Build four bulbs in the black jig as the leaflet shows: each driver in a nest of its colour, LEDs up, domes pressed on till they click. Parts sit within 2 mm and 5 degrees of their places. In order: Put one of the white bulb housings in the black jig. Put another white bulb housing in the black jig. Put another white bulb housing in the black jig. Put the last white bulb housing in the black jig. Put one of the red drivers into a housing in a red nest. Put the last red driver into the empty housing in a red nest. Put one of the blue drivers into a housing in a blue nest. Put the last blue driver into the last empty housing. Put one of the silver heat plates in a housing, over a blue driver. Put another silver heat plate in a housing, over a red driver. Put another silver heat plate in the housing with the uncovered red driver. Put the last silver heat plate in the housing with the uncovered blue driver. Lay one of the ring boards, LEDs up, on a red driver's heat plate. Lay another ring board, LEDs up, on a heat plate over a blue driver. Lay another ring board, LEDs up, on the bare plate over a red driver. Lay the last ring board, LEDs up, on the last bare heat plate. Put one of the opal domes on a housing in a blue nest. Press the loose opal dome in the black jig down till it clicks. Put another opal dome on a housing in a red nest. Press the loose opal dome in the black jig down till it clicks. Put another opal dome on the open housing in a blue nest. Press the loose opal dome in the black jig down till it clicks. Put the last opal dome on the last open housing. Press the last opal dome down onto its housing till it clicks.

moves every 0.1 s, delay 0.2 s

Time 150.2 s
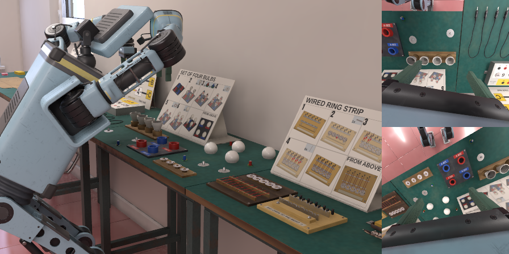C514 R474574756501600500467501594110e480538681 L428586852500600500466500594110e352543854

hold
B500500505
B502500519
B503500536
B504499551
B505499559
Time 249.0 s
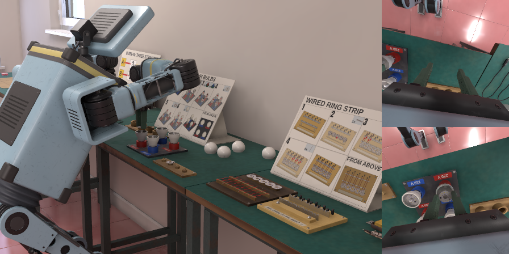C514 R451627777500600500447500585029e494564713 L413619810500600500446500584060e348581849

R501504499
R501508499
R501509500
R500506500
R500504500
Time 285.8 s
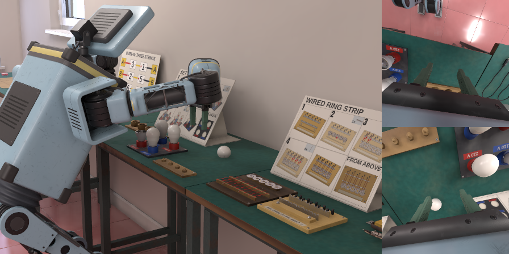C514 R510621751499600500447500585068e511568674 L413619810500600500446500584060e348582849

R540520496
R532527497
R519527498
R507522500
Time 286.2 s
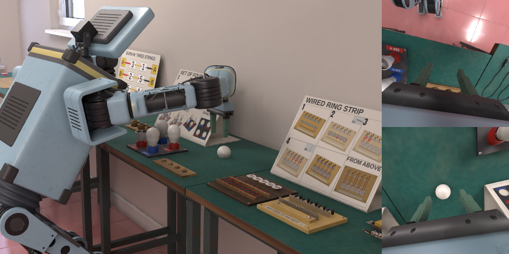C514 R529629749499600499446500584068e511572674 L413619810500600500446500584060e348582849

R501512500
hold
hold
R500515501
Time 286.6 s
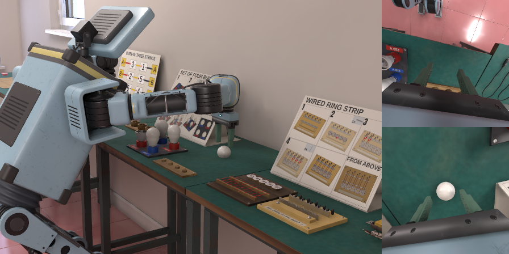C514 R533636748500600499446500584068e512577674 L413619810500600500446500584060e348582849

R501528501
R501524500
R500512500
R500504500
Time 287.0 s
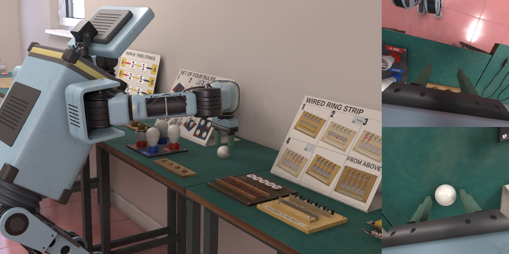C514 R533644748500600499446500584068e512581675 L413619810500600500446500584060e348582849

hold
hold
R500500500500500500480
hold
hold
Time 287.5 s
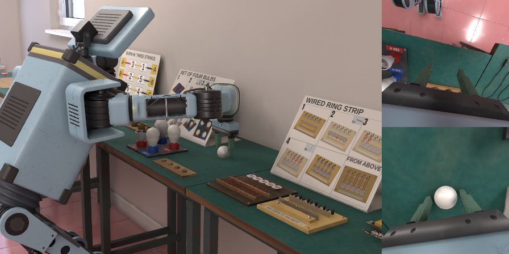C514 R533646748500600499446500584068e512582675 L413619810500600500446500584060e348582849

hold
hold
hold
R500488500
R499474501
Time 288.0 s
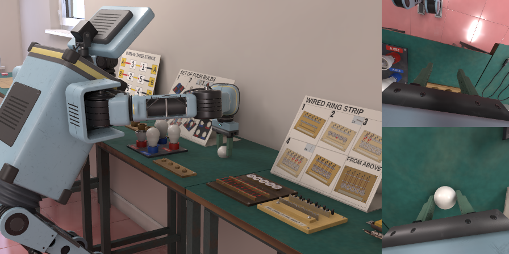C514 R533646748500600499446500584049e512582675 L413619810500600500446500584060e348582849

R495461502e498480498
R488455504e498476500
R478459508e497480504
R467468511e497485508
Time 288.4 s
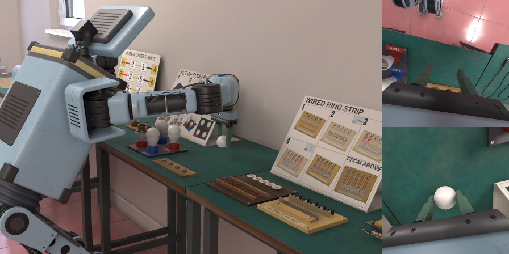C514 R531632749500600500447500585049e512577674 L413618810500600500446500584060e348582849

R460474515e495482509
R456482515e495485512
R454486516
R453487517
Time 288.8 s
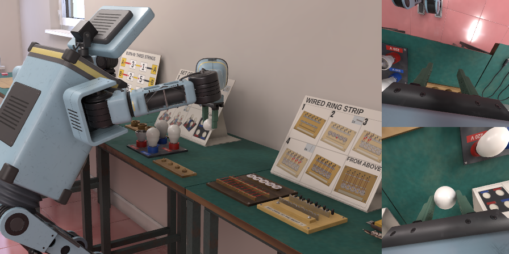C514 R516620754500600500447501585049e510569677 L412619810500600500446500584060e348582849

R453493516
R453492517
R453493517e490491524
R452495517e488489525
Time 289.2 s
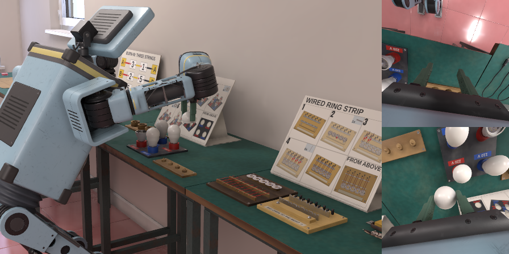C514 R496614762500600500447501585049e508565685 L413619810500600500446500584060e348582849

R452497517
R453498517
R453501517
R454505516
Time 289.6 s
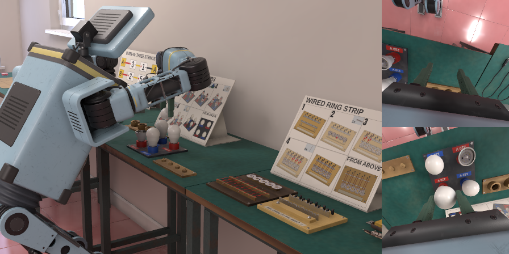C514 R474612770500600500447500585049e503561696 L413619810500600500446500584060e348582849

R460516514
R469526511e488508522
R483527506e494510513
R494523502e499510506
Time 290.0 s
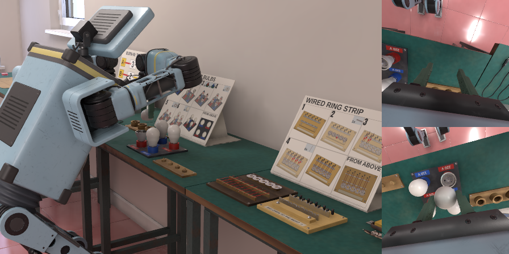C514 R456617776501600500447501585049e496561709 L412619810500600500446500584060e348582849

R500513500
hold
hold
R500500500
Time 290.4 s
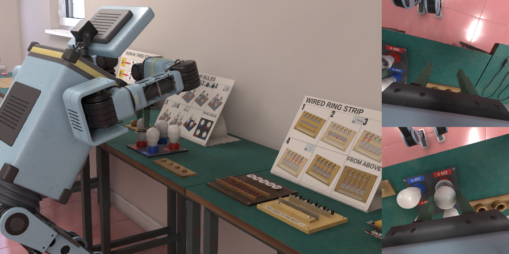C514 R453625777500600500447500585049e494565713 L413619810500600500446500584060e348582849

R499501500
R497503498
R494506496
R496506496
R499505498
